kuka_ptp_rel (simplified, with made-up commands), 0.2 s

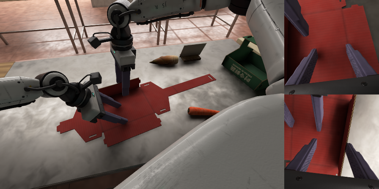R joints 111 41 -119 93 -69 71 -33, 495 -204 75, -1 11 -99, 98 -21 -3, 71. L joints 100 4 -120 83 -46 35 -50, 423 -147 19, -12 -57 -82, -98 21 0, 69. Torso joints 338. Base. Head -35 49. Camera 131 -44 464, 54 -38 -75, -58 -82 0

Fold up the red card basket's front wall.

R: PTP_REL {A1 -0.34, A2 5.02, A3 0.50, A4 5.23, A5 -0.34, A6 -3.51, A7 0.14}
R: GRIP(69.6)
L: PTP_REL {A1 -0.02, A2 0.06, A3 0.00, A4 0.06, A5 -0.01, A6 -0.01, A7 -0.01}
L: GRIP(70.3)
